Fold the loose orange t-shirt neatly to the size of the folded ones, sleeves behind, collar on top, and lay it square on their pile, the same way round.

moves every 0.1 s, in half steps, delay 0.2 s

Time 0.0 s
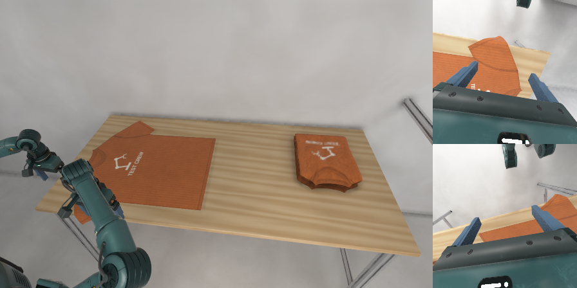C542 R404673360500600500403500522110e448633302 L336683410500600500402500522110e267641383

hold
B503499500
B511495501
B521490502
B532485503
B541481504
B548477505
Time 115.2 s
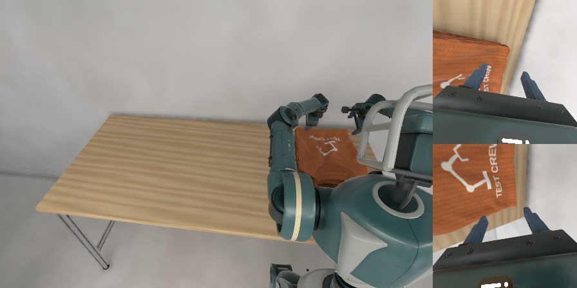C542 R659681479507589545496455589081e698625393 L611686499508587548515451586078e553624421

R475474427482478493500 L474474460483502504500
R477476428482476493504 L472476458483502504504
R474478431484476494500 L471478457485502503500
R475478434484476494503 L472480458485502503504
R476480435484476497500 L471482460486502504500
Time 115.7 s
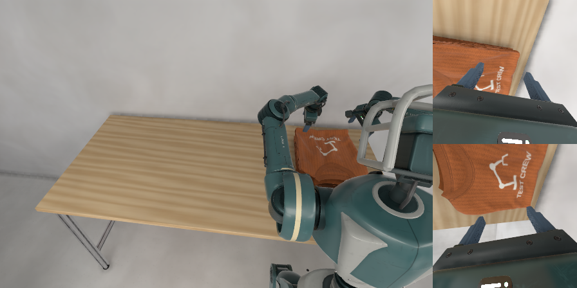C542 R653674460505594533474470592091e702620388 L604679488505594535518465592088e544616420

R476480438484476497504 L473484461486504504504
R478482439485476496500 L473484461486504504500
R477482441485474496503 L470484461486502504504
R477482441487472497500e501482493 L468484460486502501500
R475482440487472497503 L468486460486504501503
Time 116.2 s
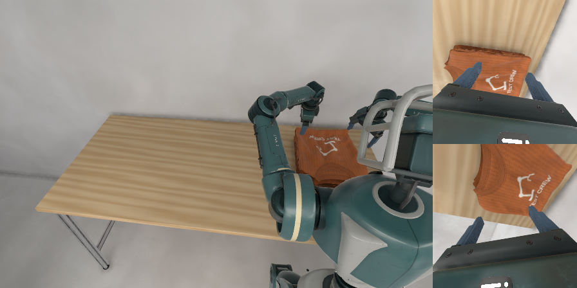C542 R647668442503598521453483586100e704616386 L596674477503597523521477595099e535612418

R475484440487470497500 L467486462486504504500
R474486441486468498503 L464488462486504504503
R475488442487468500500 L464490462487504502500
R475488445487468500500 L464490462487504502503
R479490451489470501500 L469492466487504502500
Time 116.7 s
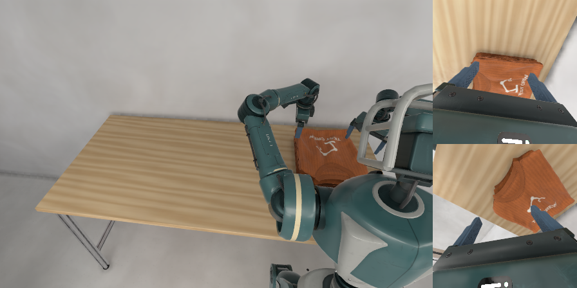C542 R640664426502600510429494571106e704613384 L587670466502599510525490596106e525610415

R481494458492474501503 L474494472490504502500
R486498467493480499500 L477496478493502502500
R488498474494484500500 L481498482494502500500
R491498482496490502500 L488498490
R495498490497494500500 L494498495497500500500
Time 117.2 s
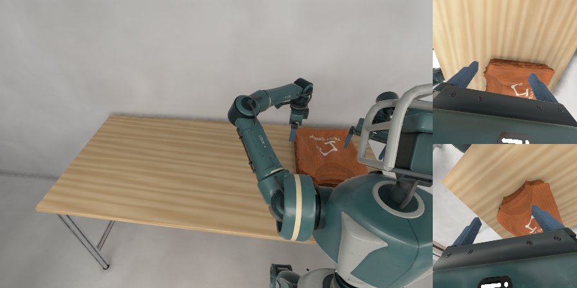C542 R635662414501600502414500552109e703613385 L579669458500600502528498596109e519609412

L497500497
hold
R500500500
hold
hold
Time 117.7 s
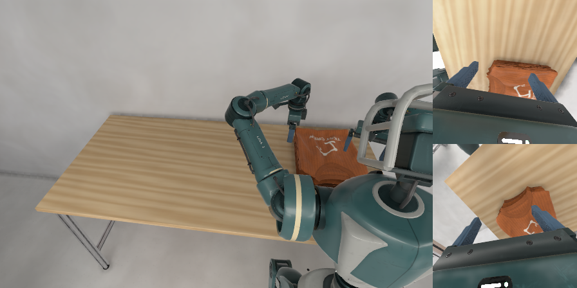C542 R634662412500600501412500548109e703613385 L578669457500600500528500596109e518609412

B500504500
B500511500
B499518500
B499524500
B499529500
B499532500
